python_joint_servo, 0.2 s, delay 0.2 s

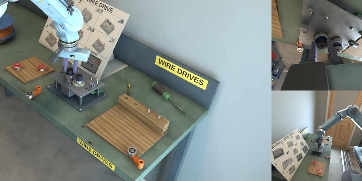R joints -5 45 8 89 -22 54 -31, 621 102 95, -1 1 -100, 54 -84 -1, 24. Torso joints 520. Base. Camera -2 -619 707, 68 44 -59, 62 -77 14
arm.servo_j([-0.084, 0.784, 0.145, 1.561, -0.378, 0.950, -0.543])
arm.gripper.move(0.024)
torso.move(0.520)
base.move(0.000, 0.000, 0.000)

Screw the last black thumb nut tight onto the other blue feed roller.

arm.servo_j([-0.242, 0.808, -0.110, 1.513, -0.148, 0.990, 0.226])
arm.gripper.move(0.000)
